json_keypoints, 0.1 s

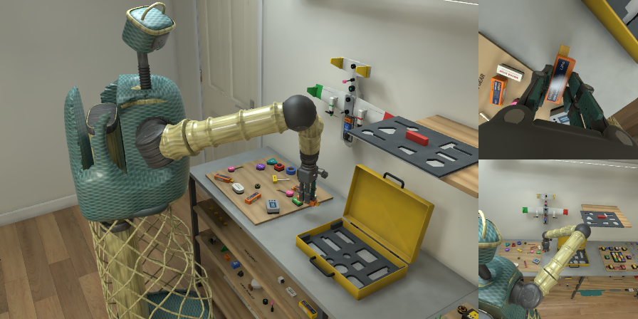R 697 -93 108, 1 0 -100, -76 -65 0, 30. Base. Camera 80 -1703 1188, 17 87 -46, 98 -20 -2
{"arm": {"points": [696.2, -92.4, 228.4, 716.1, -76.5, 108.5, 677.6, -109.0, 108.4]}, "base": [0.0, 0.0, 0.000]}

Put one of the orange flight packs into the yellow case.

{"arm": {"points": [723.4, -142.1, 229.3, 740.7, -131.0, 109.4, 707.2, -153.8, 109.3]}, "base": [-0.1, 0.0, 0.000]}
